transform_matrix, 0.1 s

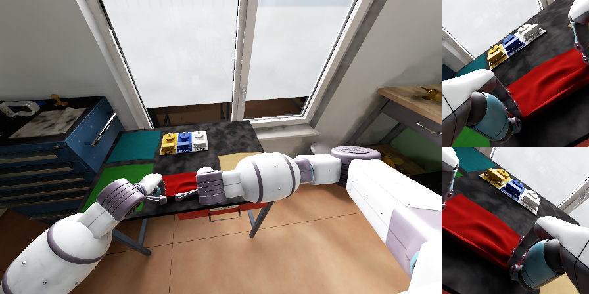R 538 -7 827, 0 0 -100, 100 -3 0, 0, tips 21 55 151, 31 68 154, 6 68 152. L 542 191 827, 0 0 -100, -100 4 0, 0, tips 22 -55 151, 29 -72 155, 6 -70 152. Base. Head -10 45. Camera 204 -14 1426, 70 -12 -71, -17 -99 0
right matrix: 0.027 1.000 -0.001 0.538 1.000 -0.027 -0.004 -0.007 -0.004 -0.001 -1.000 0.827; gripper: 0.000; thumb: 0.021 0.055 0.151; index: 0.031 0.068 0.154; middle: 0.006 0.068 0.152
left matrix: -0.040 -0.999 -0.003 0.542 -0.999 0.040 0.005 0.191 -0.005 0.003 -1.000 0.827; gripper: 0.000; thumb: 0.022 -0.055 0.151; index: 0.029 -0.072 0.155; middle: 0.006 -0.070 0.152
base: 0.000 0.000 0.000
head: -0.173 0.787

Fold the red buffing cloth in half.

right matrix: 0.027 1.000 -0.003 0.537 1.000 -0.027 -0.005 -0.008 -0.005 -0.003 -1.000 0.827; thumb: 0.024 0.073 0.143; index: 0.030 0.053 0.147; middle: 0.007 0.066 0.151
left matrix: -0.041 -0.999 -0.005 0.541 -0.999 0.041 0.004 0.191 -0.004 0.005 -1.000 0.827; thumb: 0.025 -0.073 0.143; index: 0.029 -0.053 0.148; middle: 0.006 -0.068 0.151
head: -0.171 0.785
